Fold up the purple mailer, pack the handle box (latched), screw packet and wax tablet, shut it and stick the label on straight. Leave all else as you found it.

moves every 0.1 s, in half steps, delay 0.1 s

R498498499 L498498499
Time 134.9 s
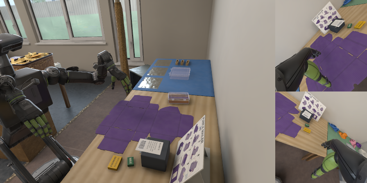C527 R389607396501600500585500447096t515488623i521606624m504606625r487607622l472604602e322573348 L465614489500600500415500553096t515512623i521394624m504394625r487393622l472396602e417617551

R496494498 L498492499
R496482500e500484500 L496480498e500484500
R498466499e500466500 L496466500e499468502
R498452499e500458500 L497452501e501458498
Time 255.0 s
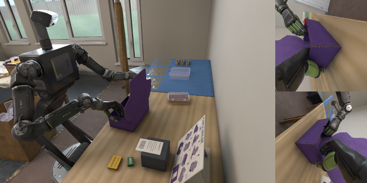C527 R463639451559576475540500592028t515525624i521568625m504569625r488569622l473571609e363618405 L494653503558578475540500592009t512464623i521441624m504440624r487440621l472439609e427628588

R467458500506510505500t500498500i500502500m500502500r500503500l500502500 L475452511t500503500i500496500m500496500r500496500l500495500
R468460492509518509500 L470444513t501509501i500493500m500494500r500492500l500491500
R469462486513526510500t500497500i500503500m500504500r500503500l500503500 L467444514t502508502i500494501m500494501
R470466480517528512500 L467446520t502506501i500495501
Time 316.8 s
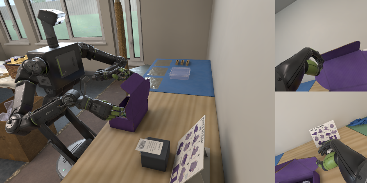C527 R471607423563554555565500424022t515528624i523565625m506565626r490540566l479539559e354613411 L476602500573547450446584501000t517450617i523438624m506439622r490460562l479461556e457604595

L536502536486506531500i500499500r500500502l500500501e493464563
L538500537486506531500e489464563
L538500537486506531500e485464561
L538502537486506531500e481464560
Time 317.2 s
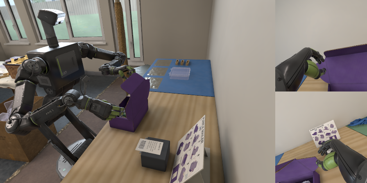C527 R471607423563554555565500424022t515528624i523565625m506565626r490540566l479539559e354613411 L484603507558557441428569495021t515471624i523435625m506435625r490460566l479461559e455597609

L539502535486506531500e479464554
L540502534486506531500e478466552
L540504534484506530500e479466545
L540504532484506530500
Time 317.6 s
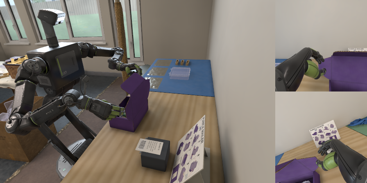C527 R471607423563554555565500424022t515528624i523565625m506565626r490540566l479539559e354612411 L492605514540562432413549493022t515471624i523435625m506435625r490460566l479461559e451589622

L542504528486506531500
L545504523486506531500
L546508515486506531500
L547508504486506531500
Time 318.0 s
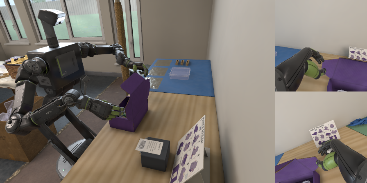C527 R471607423563555555565500424022t515528624i523565625m506565626r490540566l479539559e354613411 L501606520522561424404525493022t515471624i523435625m506435625r490460566l479461559e447583628

L547510493486506531500
L542508486487506527500
L524502491492504516500
hold
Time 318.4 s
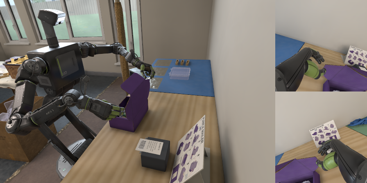C527 R471607423563555555565500424022t515528624i523565625m506565626r490540566l479539559e354613411 L511609518504555417400502496022t515471624i523435625m506435625r490460566l479461559e450581626

hold
hold
hold
hold
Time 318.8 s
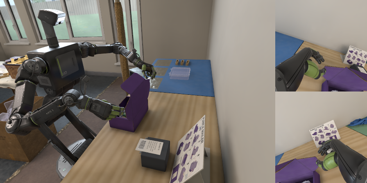C527 R471607423563555555565500424022t515528624i523565625m506565626r490540566l479539559e354613411 L512608518503555416400500497022t515471624i523435625m506435625r490460566l479461559e450580625

L498500499
L497500497
hold
hold
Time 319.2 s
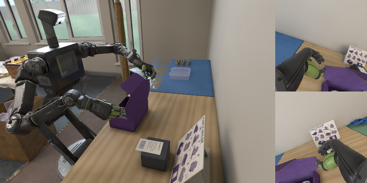C527 R471607423563555555565500424022t515528624i523565625m506565626r490540566l479539559e354613411 L512609518503555416400500497022t515471624i523435625m506435625r490460566l479461559e451581625

hold
R510514516t500501500i500499500m500499499 L500508485t500497500i500502500m500501500r500500499
R524528529i500500501 L502520468500498500500t501492498i500504499m500503499r500500497l500500498
R531536534500498500500t501506499i500499500m500497499r500500499 L502528461t500496499i500502499m500502499r500500499l501500500
R528532530t500502500i500498500m500499500 L502526466500498500500t501491498i500504499m500505499r500500498l500500499e517518468
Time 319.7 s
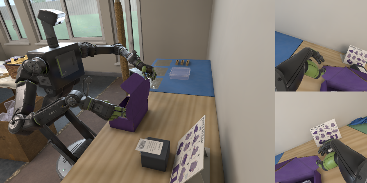C527 R474610426563554555565500424021t515529624i523565625m506564625r490540566l479539559e357615413 L512611514503555416400500496018t515468624i523436625m506436625r490460565l479461559e452583622

R513518519t500506499i500497499m500498500 L499514478t500501500i500500501m500500501r500500501l500500501
Rt500498500i500499500m500500501 Lt500496499i500502500m500502500r500500499l500500499
Lt499507502i500498501m500498501r500500502l500500501
R497496501t500502501i500496501m500495500l500500501 L497498501t500501502i500504500m500504500
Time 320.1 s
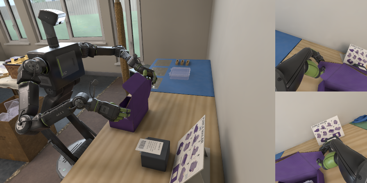C527 R478615430563555555566500425015t515533624i523563625m506563625r490540566l479539559e360618416 L513615509504555416400500495011t515464623i523439625m506438625r490460565l479461559e455585618

Rt500503500i500496500r500500501 Lt500500502
Rt500504501i500494500m500494500 Lt500496500i500505500m500505500
Rt500505500i500494500m500499500 Lt500500499i500505500m500504500
Ri500495500 Li500505500m500504500
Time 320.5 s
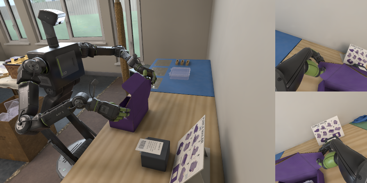C527 R478615430563555555566500425010t515534624i524559626m506559626r490540566l478539560e360618416 L513615509504555416400500495009t515466625i523442625m506442625r490460566l479461559e455585618

R497498501t500506500i500494500 Lt500501500i500505500m500505500
Rt500505500i500495500 Li500504500m500505500
Rt500505500 Lt501494499i499503499m500502499
Rt501512495i498492496m500493497r500500498l501500499 Lt502481493i498508496m499507495r500500497l500500498
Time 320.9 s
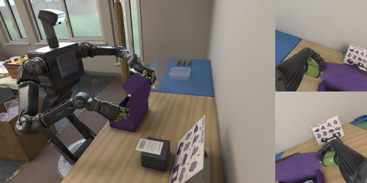C527 R478615430563555555566500425002t515539625i524554627m506559626r490540566l478539560e360618416 L513615509504555416400500495005t515467624i524448626m506447626r490460566l479461559e455585618

Rt503525488i496486493m499487494r500500497l501500497 Lt504469486i497512493m499512492l501500497
R499500502498502499500t505534481i495482491m499484492 L497498501500498500500t504469485i497512493m499515491r500500497
R494500504499512497500i496484492r500500497l501500497 L492500503498488499500t504470486i496513494m498516491r500500497l501499497
R488502508502522496500i496482492m499485492r500500497l501500497 L485500504496478500500r500500497
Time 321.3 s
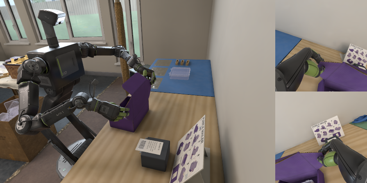C527 R478615431563555555566500425000t515541624i524552625m506556625r490540564l479539558e360618417 L513615509504555416400500495000t515462623i523451624m507447624r490460563l479461557e455586618

R485504509503528497500t505531483r500500497 L481504502496472500500r500500497l500500498
R485506509503528497500i499481491r500500497l500500498 L482504501496472498500r500500497l500500498
R486506511503528495500r500500497l500500498 L481504498495472497500
R488506512503530495500 L479504497495472497500t505470486r500499497l500499498
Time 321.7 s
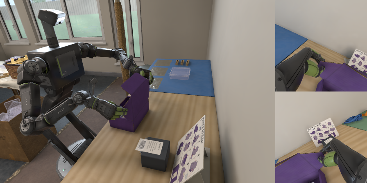C527 R476615432574552544551500414000t514542623i521552626m508556625r490540560l479539555e359625423 L510615510520552417403500477000t515462623i526452624m508447625r491460560l479460554e453592616

R487504514503530495500i496483491m497484491r500501497l500501498 L478504496494472499500
R486504516503528495500 L478504494492474498500
R487502518503524495500 L476502491493476497500i493513493r499499499l500499499
R488500521503520495500i494483492m495483491r499501499l500501499e506520540 L475502488495480497500e504522467
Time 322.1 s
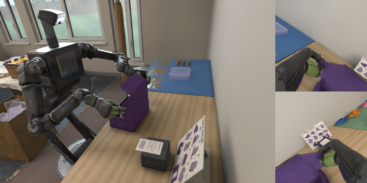C527 R473616434583548528532499405000t515542623i525552625m510556625r491541557l479540552e360633434 L507615510538547420410499457000t515462623i526452624m508447625r491459557l479459552e453599612

R488500521503520495500 L475502488496482498500
R489500524501520494500 L473504487496482498500t507472486i497516492m497517490r500499499
R490500531500518496500t506530484r500502499l500501499 L469504481496482498500
R494500537502516496500 L467504476497484497500
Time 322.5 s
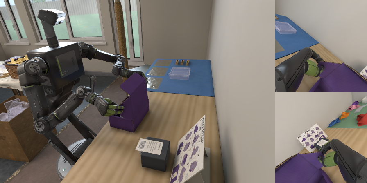C527 R471616437588544515517500401000t515542623i527552625m507556625r490542556l478541551e361638443 L503615510551544426417500444000t514461623i521450624m507447625r490458556l478459551e454604606

R498500539502518496500 L470504471498484499500e499538440
R502500538501518498500t506531483i492482491m498486492e527506532 L473502468500484500500e493544433
R506500536500516500500e531498519 L477502468500482500500i498517491m499514492r500499500e490542431
R508500530500516500500i492481491m500489495e532496521 L481502469500482500500e489534433
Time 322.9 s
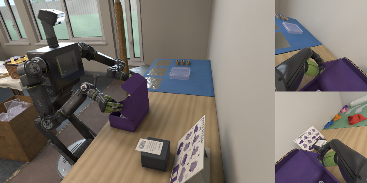C527 R470616444590543502503500400000t516541624i526553626m505553623r490543556l478542550e366641452 L498615506561542433426500433000t515462623i521450625m506450623r490458556l478459551e453611594

R510500527500516500500e531494519 L487502472502486501500m499511493e490526440
R509502524501512498500e525494514 L487504476500488500500e487524452
R494508522499506488500i492479490m501491496e490506507 L479512488493494492500t504470485m500510494e473534481
R477516520497500479500 L470520499486500483500e458546509
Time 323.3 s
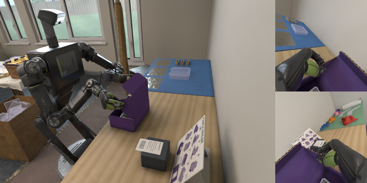C527 R471616448590542491490500401000t518541624i527553626m504552623r490543556l478542550e371640456 L496615502569541441435500424000t517463624i523450625m507450623r490457556l478459551e451617582

R470522517498498475500 L464526506486504483500e452548522
R471526515497498477500 L466530506486504483500e450544523
R475528515499496484500 L470532504491504487500e450540519
R477528516501496489500 L472532503494504493500t503470485e451536515
